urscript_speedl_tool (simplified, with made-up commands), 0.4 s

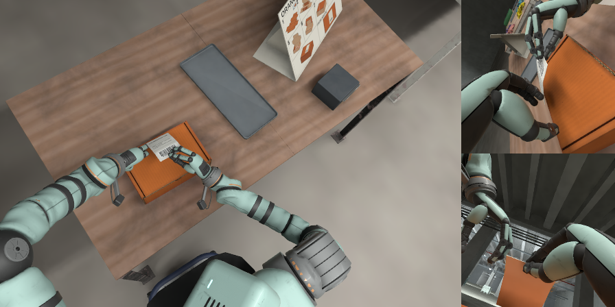R -51 1012 360, -89 22 41, -9 -95 31, 0, tips 16 32 104, 17 41 105, 3 43 105. L -154 1014 339, -9 97 23, -73 9 -67, 40, tips 13 -13 104, 17 -66 106, 3 -66 105. Base. Camera 1179, 11 93 34, 99 -12 0

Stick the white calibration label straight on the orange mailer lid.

right: speedl(in_tool([-0.008, 0.000, -0.004, 0.00, 0.00, 0.00]), a=5)
right: rq_move(255)
right: set_thumb([0.000, 0.000, 0.000])
right: set_index([0.000, 0.000, 0.000])
right: set_middle([0.000, 0.000, 0.000])
left: speedl(in_tool([0.001, -0.009, 0.001, -0.01, 0.00, 0.00]), a=5)
left: rq_move(128)
left: set_thumb([0.000, 0.000, 0.000])
left: set_index([0.000, 0.000, 0.000])
left: set_middle([0.000, 0.000, 0.000])
set_base([-0.001, 0.005, 0.004])
